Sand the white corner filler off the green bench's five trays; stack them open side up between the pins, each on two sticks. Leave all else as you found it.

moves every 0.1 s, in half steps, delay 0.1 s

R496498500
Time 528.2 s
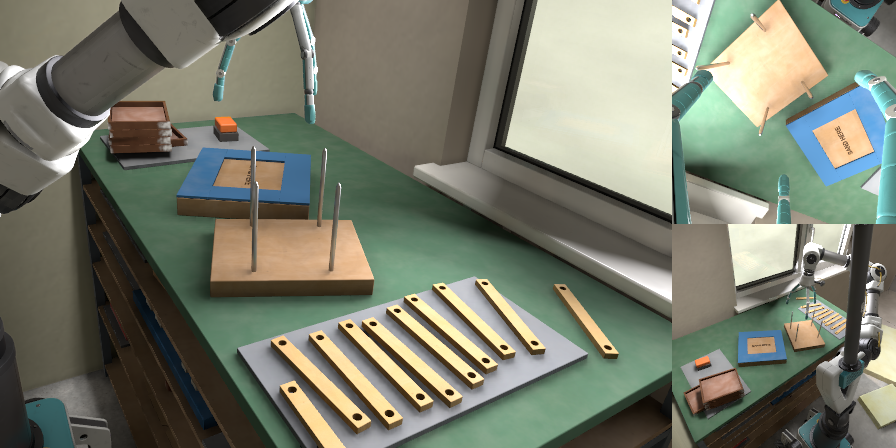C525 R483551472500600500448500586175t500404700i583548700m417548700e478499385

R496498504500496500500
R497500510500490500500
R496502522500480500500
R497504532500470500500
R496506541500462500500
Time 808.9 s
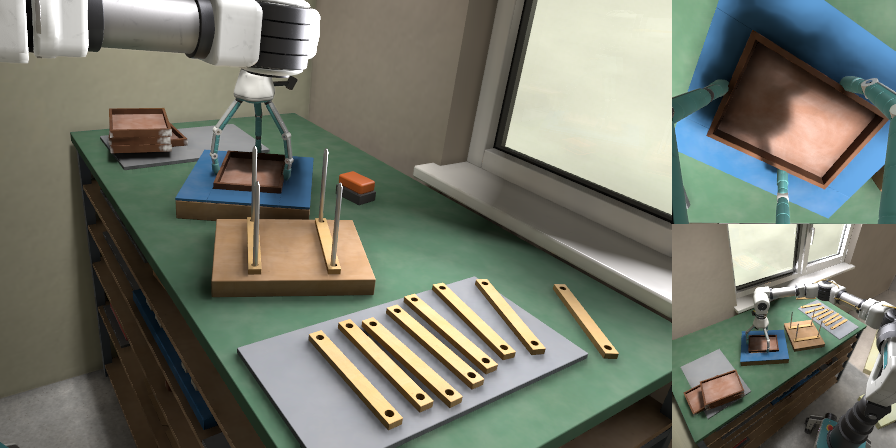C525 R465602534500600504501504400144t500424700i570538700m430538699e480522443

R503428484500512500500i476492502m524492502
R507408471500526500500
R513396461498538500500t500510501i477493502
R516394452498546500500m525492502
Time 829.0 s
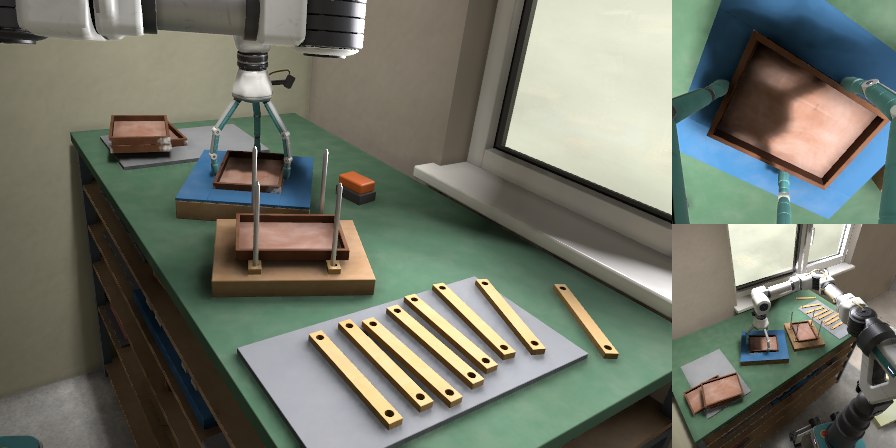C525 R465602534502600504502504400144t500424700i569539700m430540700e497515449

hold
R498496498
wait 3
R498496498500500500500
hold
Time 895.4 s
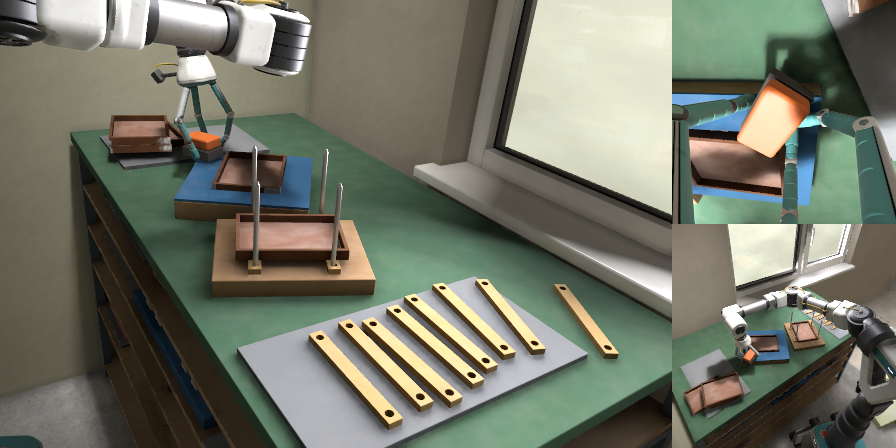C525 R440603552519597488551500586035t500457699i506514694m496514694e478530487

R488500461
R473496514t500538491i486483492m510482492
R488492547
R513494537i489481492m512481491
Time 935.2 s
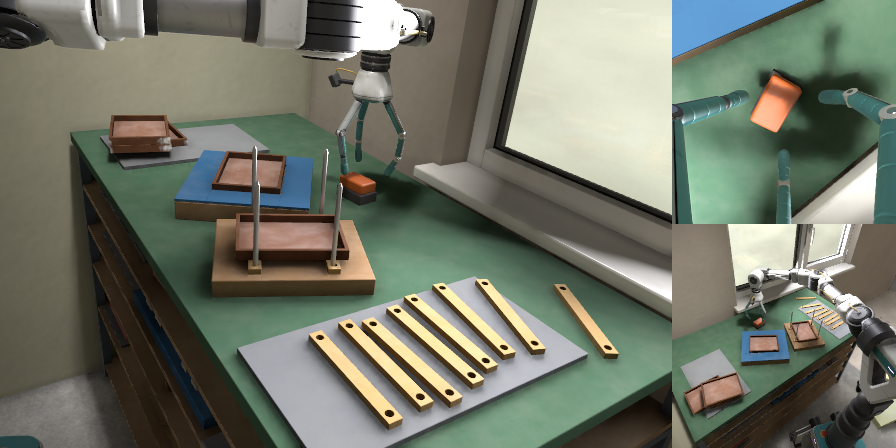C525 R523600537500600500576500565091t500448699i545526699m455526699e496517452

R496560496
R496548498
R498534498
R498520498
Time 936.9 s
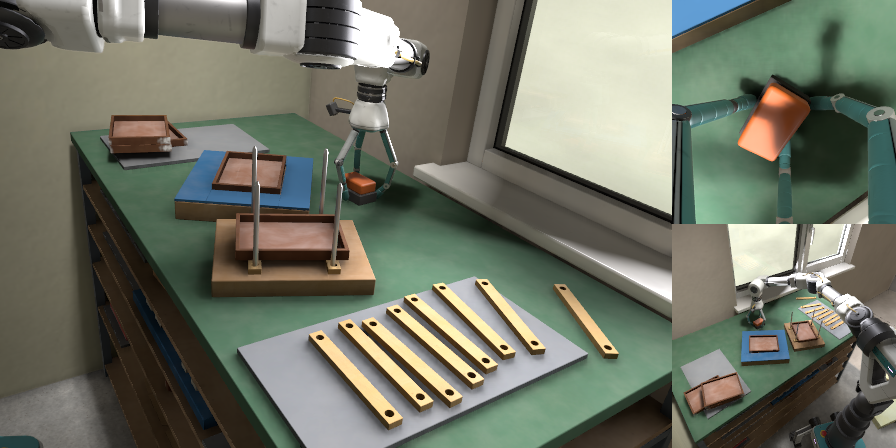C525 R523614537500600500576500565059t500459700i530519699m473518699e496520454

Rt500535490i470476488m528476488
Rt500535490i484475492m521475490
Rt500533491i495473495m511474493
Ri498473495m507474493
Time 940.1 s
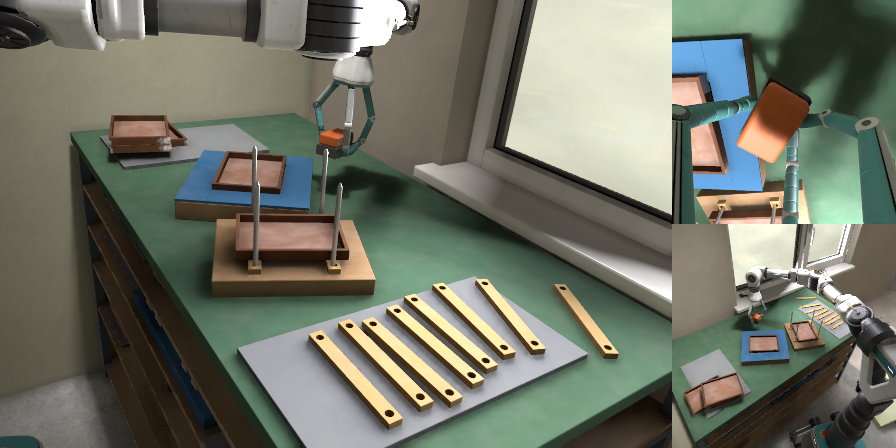C525 R510593540492600500583506444038t500460699i506517694m493517694e496516452

R478496500500550504500i490480493
R478496500500550504500
R476496500500550502500
R478500500498548502500
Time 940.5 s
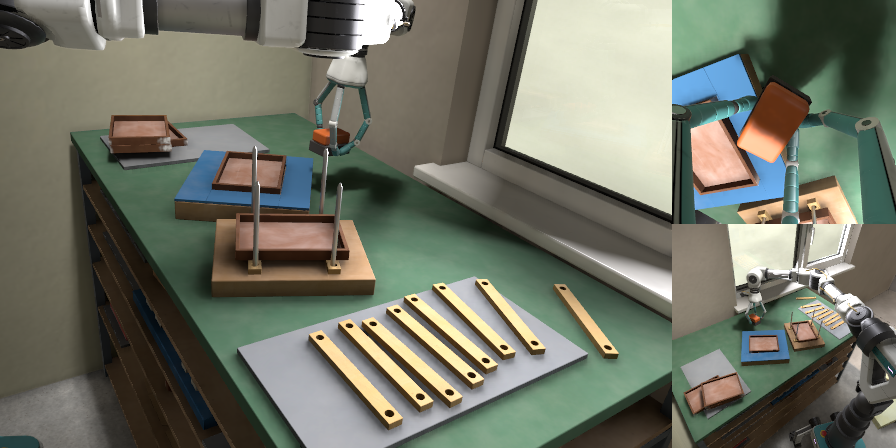C525 R506593540490599502564508423038t500460699i506517694m493517694e497515450

R480522500498540502500
R486544501500528502500
R490554499500516502500
R494546499
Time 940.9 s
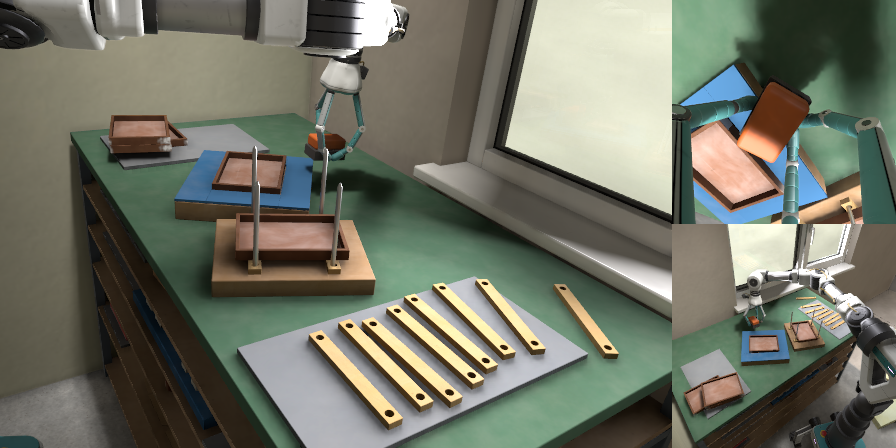C525 R503597541490599504546508412038t500460699i506517694m493517694e497515450

R496528498
hold
hold
hold
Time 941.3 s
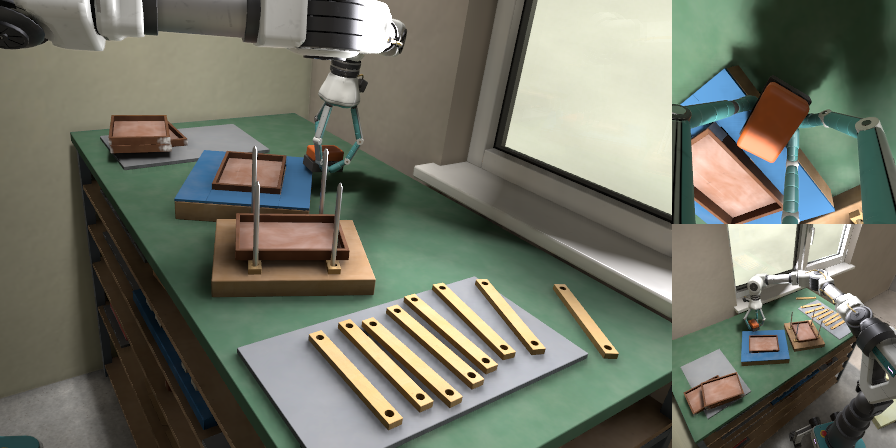C525 R503603541489599504544508411038t500460699i506517694m493517694e497516450

hold
R484496524504486498500
R468496547506474495500
R440496552504476496500i490479493m511479493
R428496531502486498500
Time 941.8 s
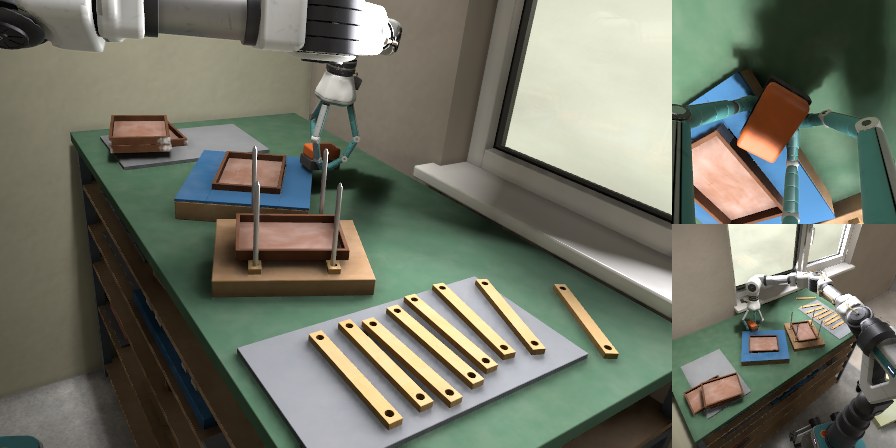C525 R500603546490599505552509415038t500460699i506517694m493517694e496518452

R443496473
R476496432
R519496460
R538494517
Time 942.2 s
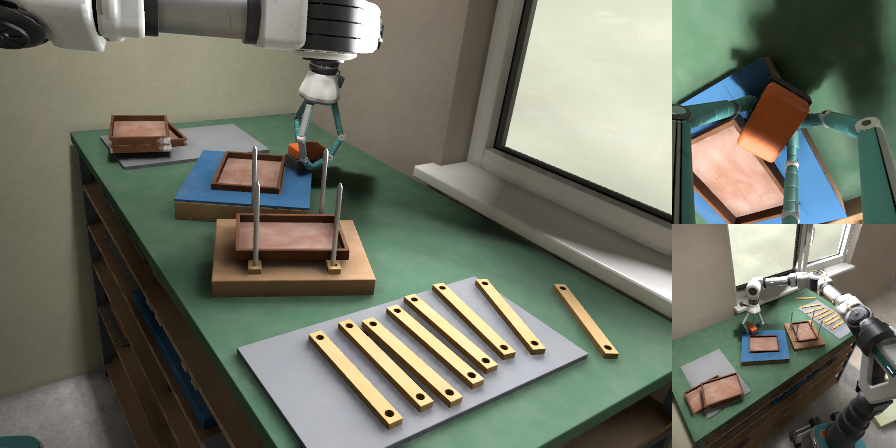C525 R494603542491599505554509417037t500460699i506516694m494516694e496517451

R513496551i489481493m511481492
R471498539
R460498478
R480496432
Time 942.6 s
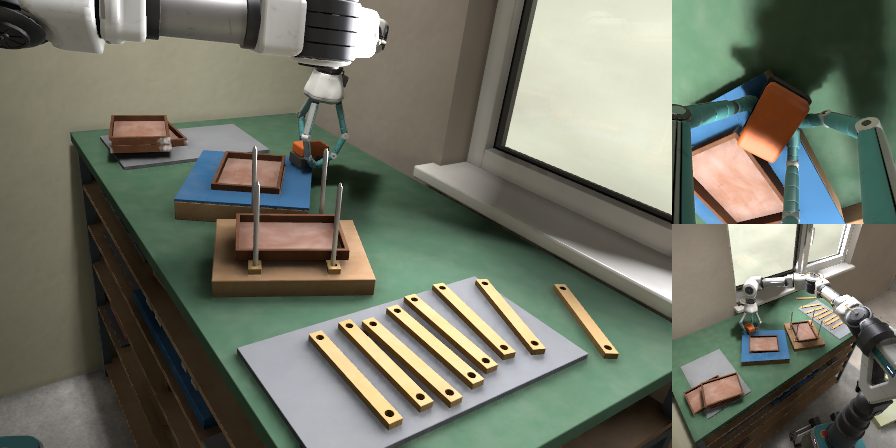C525 R494603548490599504555509417037t500460699i506517694m494517694e495520455

R521494460
R538494517
R511494553
R471498539
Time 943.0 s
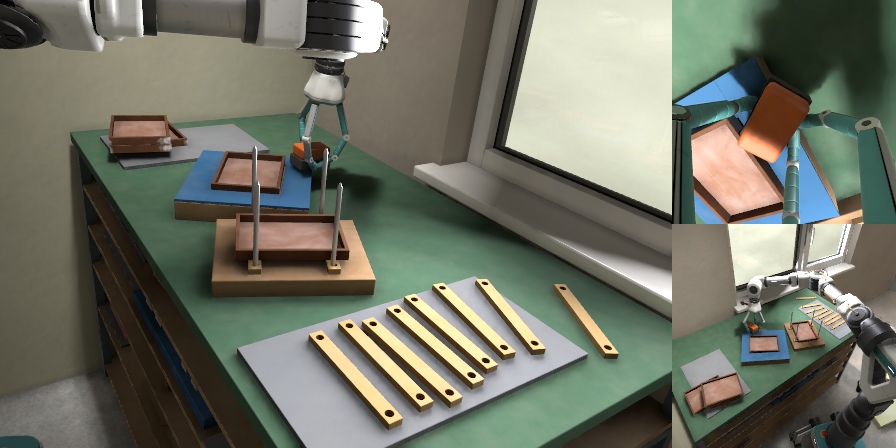C525 R497602545490599505555509417037t500460698i506517694m494517694e496517451

R460496478
R480496430
R520496458
R538496519
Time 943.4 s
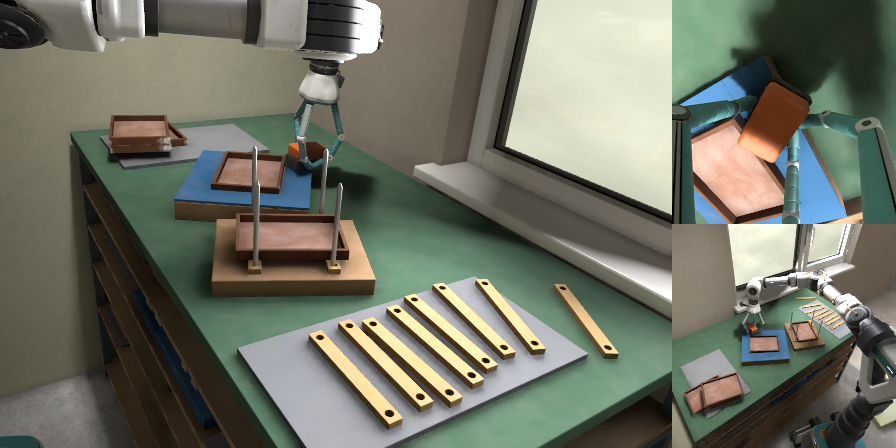C525 R494603542491599505554509417037t500460698i506517694m494517694e496517451

R513494553
R471498539
R460496476
R480494432
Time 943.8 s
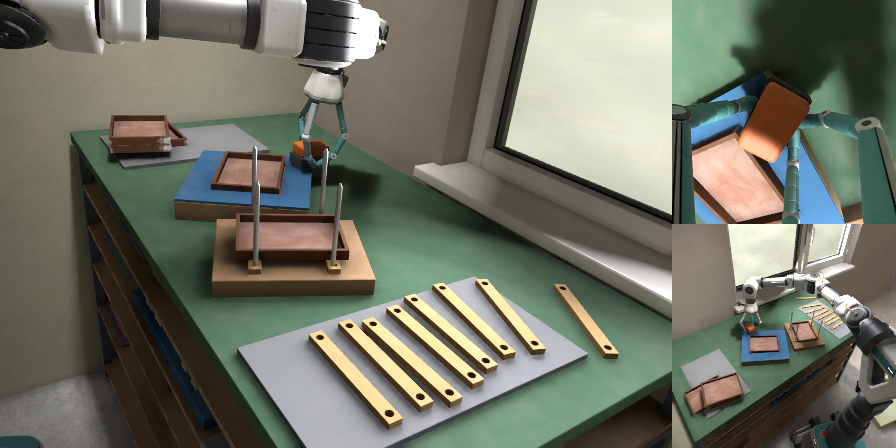C525 R494603548490599504555509417037t500460698i506517694m494517694e495520455

R521494460
R538496519
R513496551
R471498539
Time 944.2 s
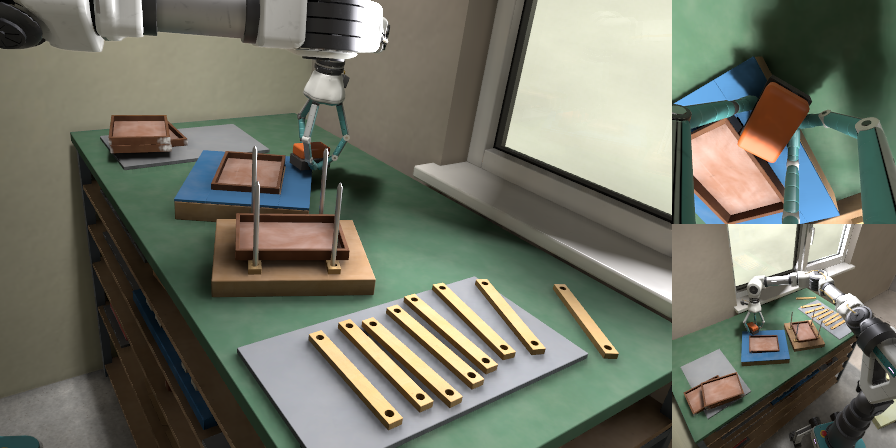C525 R497602545490599505555509417037t500460698i506517694m494517694e496517451

R460496478
R480496432
R521496460
R538496519
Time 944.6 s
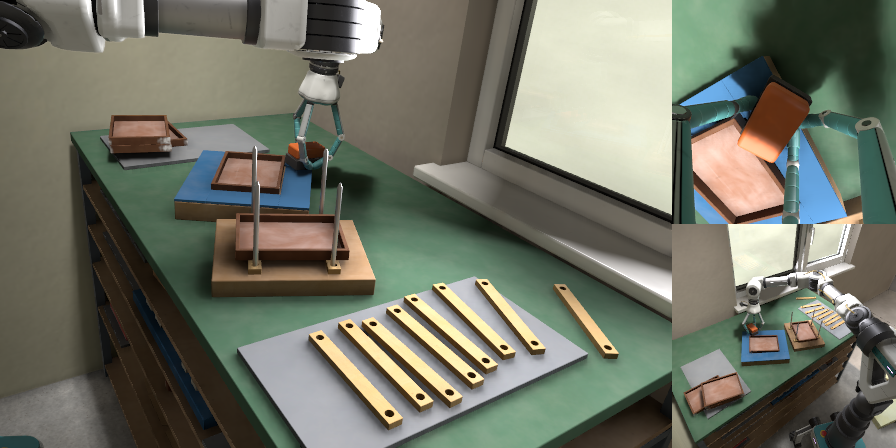C525 R494603542491599505554509417037t500460698i506517694m494517694e496517451

R511494553
R471498539
R462496475
R480496430
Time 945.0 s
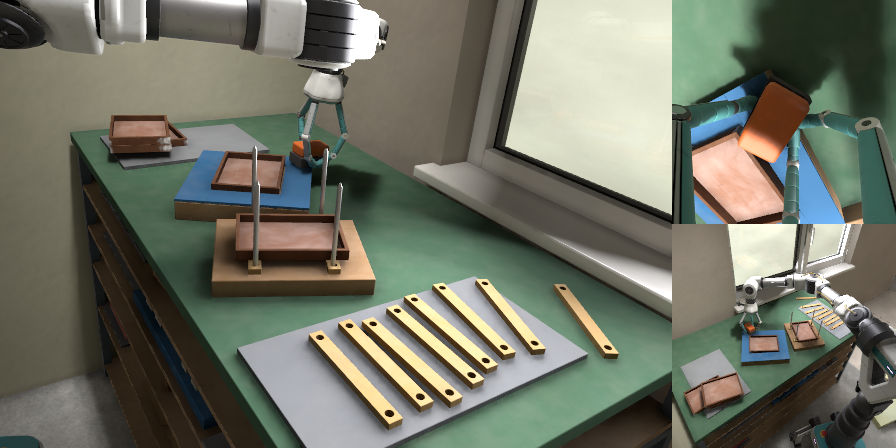C525 R494603548490599504555509417037t500460698i506517694m494517694e495520455

R521496460
R538494519
R513494553
R471498539
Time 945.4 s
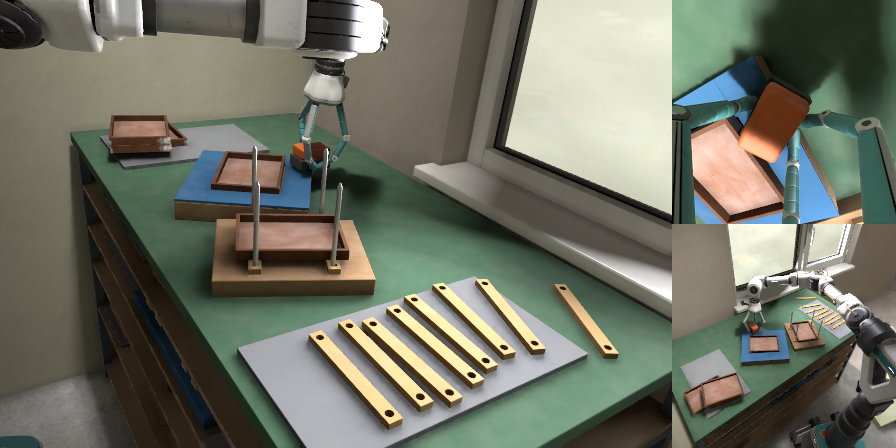C525 R497602545490599505555509417037t500460698i506517694m494517694e496517451

R460498478
R480496432
R521494460
R538494519
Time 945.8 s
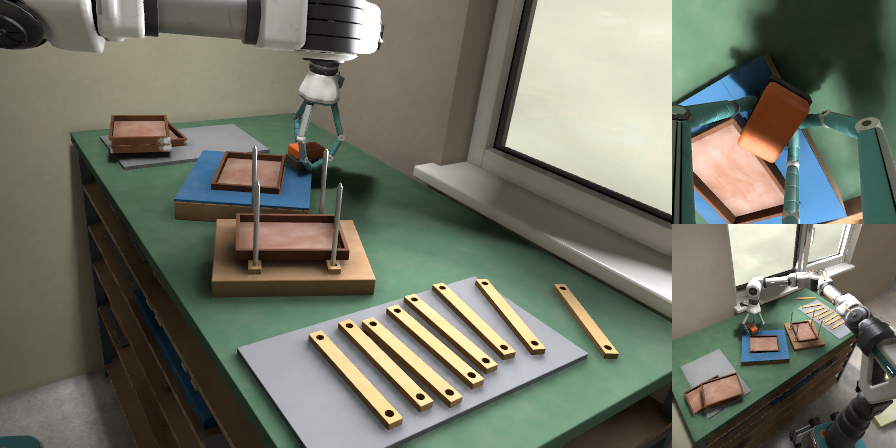C525 R494603542491599505554509417037t500460698i506517694m494517694e496517451

R511496553
R471498539
R460498476
R480494432
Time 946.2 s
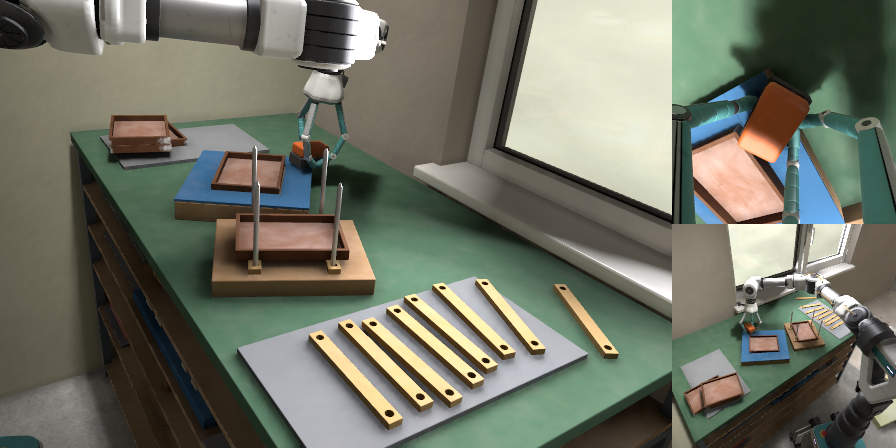C525 R494603548490599504555509417037t500460698i506517694m494517694e495520455

R521494460
R538494519
R513496553e485542556
R471500539
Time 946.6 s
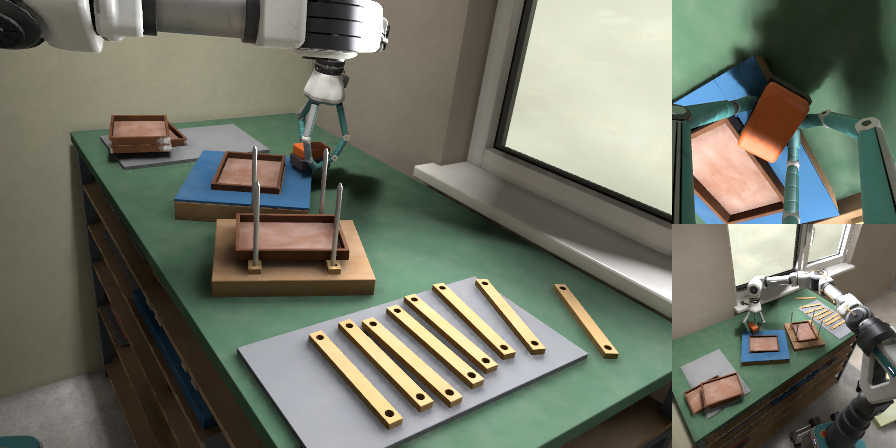C525 R497602545490599505555509417037t500460698i506517694m494517694e496517451

R460496478
R480494430
R521496460
R538494519
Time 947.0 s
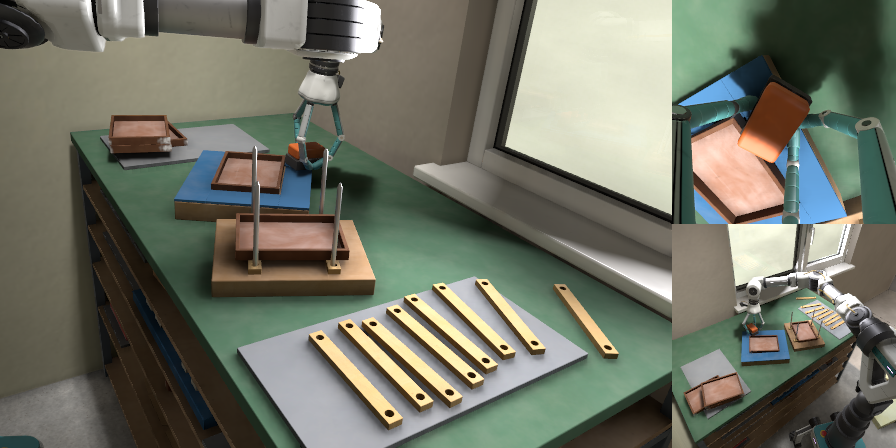C525 R494603542491599505554509417037t500460698i506517694m494517694e496517451

R513496553
R471498539
R460496476
R479496428
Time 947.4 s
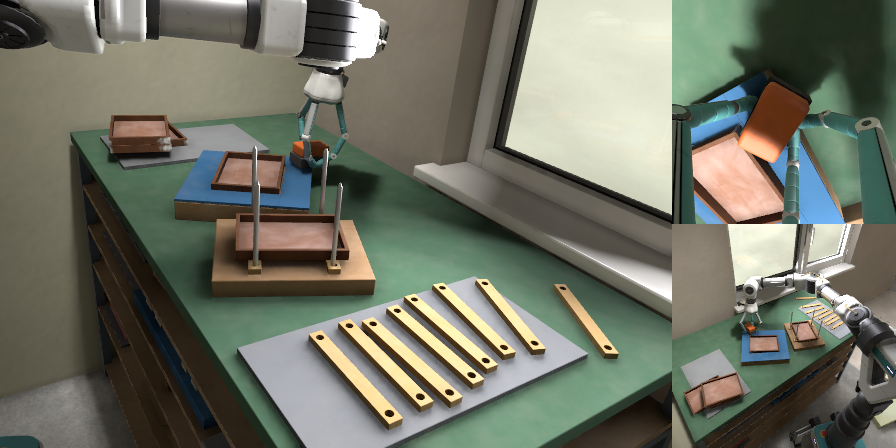C525 R494603548490599504555509417037t500460698i506517694m495517694e495520455

R515496444
R532496493
R512494527
R482496526
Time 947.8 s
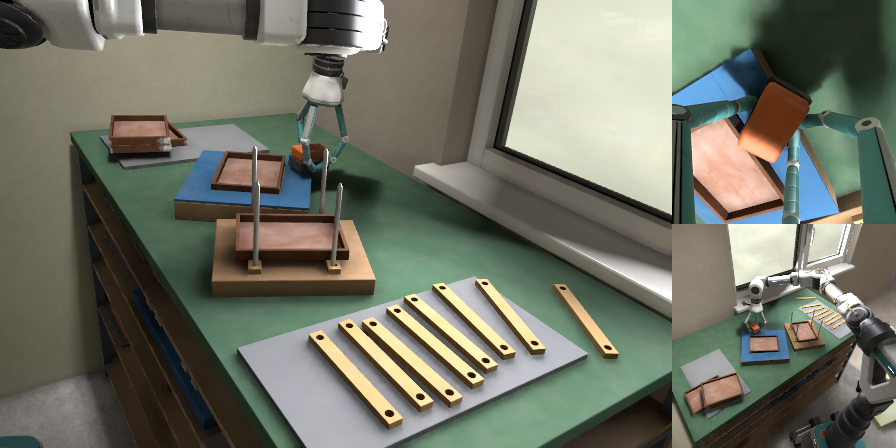C525 R496603542490599505555509417037t500460698i506517694m495517694e497515449

R467498489
R480496458
R529496463498512500500
R569494486496524504500
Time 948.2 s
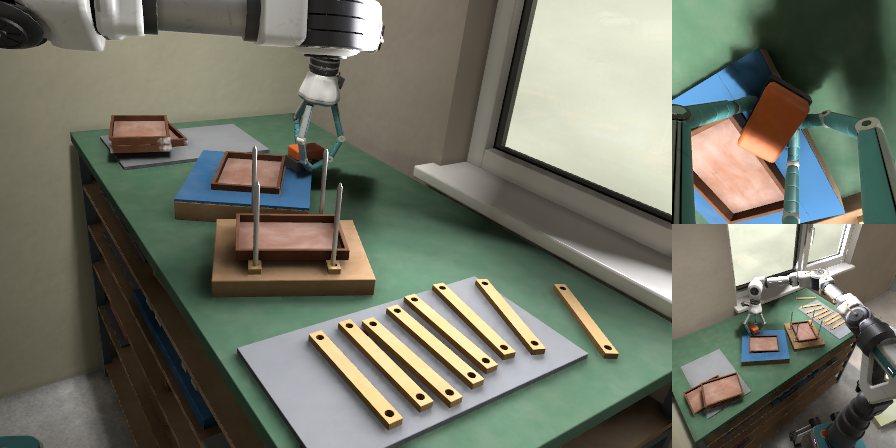C525 R494603541491599505554509417037t500460698i506517694m495517694e497515449

R571494506496524504500
R545496506
hold
hold
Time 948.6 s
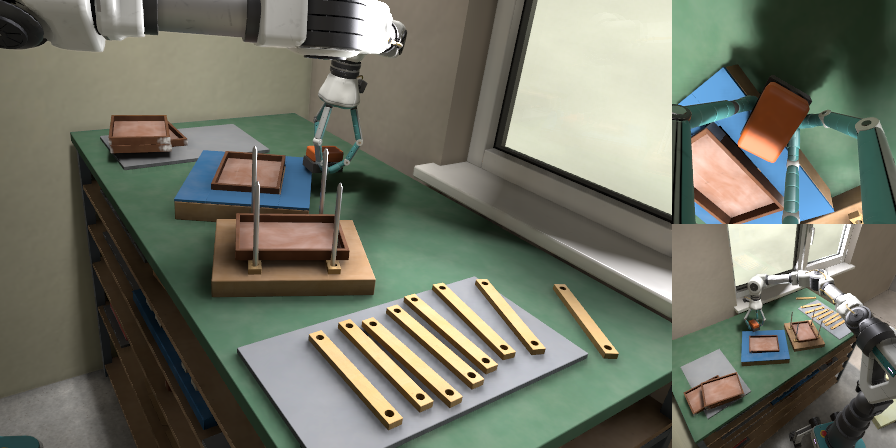C525 R503603541489599504545508411037t500460698i506517694m495517694e497516450

hold
hold
R478496524502488498500
R458496544504476498500
R434498550504478498500
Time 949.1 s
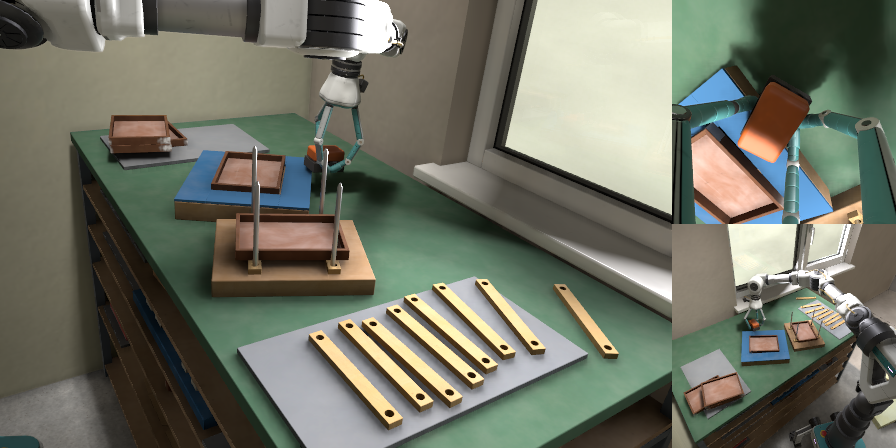C525 R503603541489599504545508411037t500460698i506517694m495517694e497516450

R426498529502486498500
R445496473
R478496430
R516496458
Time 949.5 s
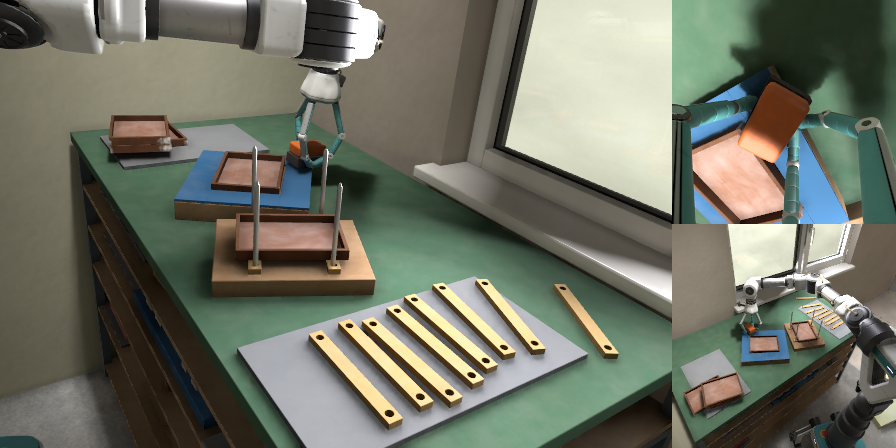C525 R493603547490599504554509416037t500460698i506517694m495517693e495519454

R534496517
R511496553
R472498541
R464496475
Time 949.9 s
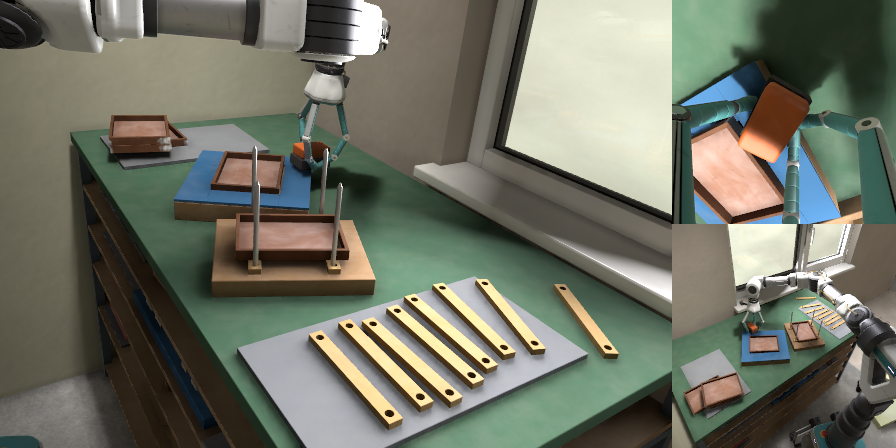C525 R496603546490599504554509417037t500460698i506517694m495517693e496519454

R482496429
R518496458
R534494519
R511494553
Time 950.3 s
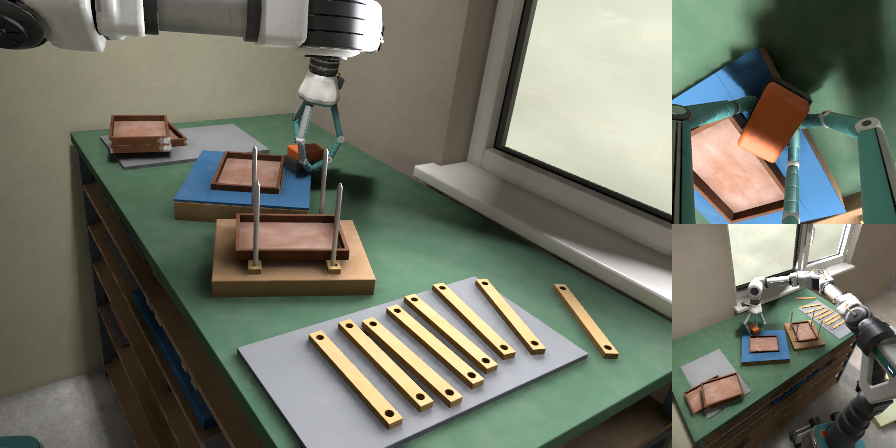C525 R493603541490599504554509416037t500460698i506517694m495517693e497515449

R471498539
R462498475
R482496429
R519496460
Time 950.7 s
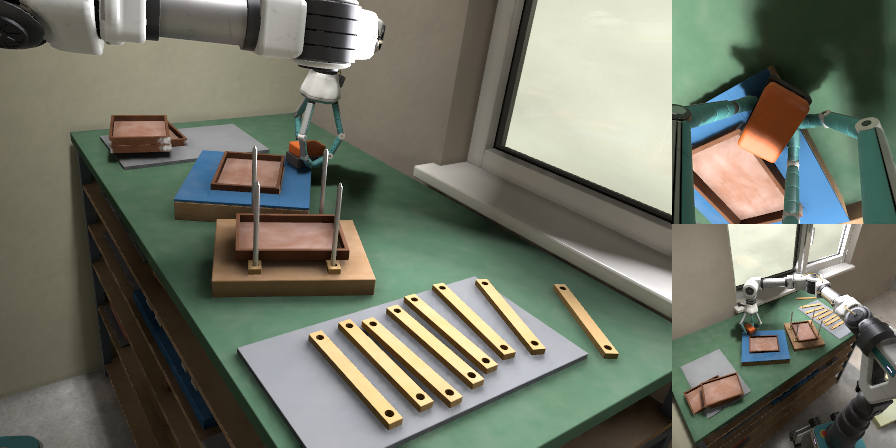C525 R493603547490599504554509417037t500460698i506517694m495517693e495520454

R534494519
R509494553
R471498539
R464498475
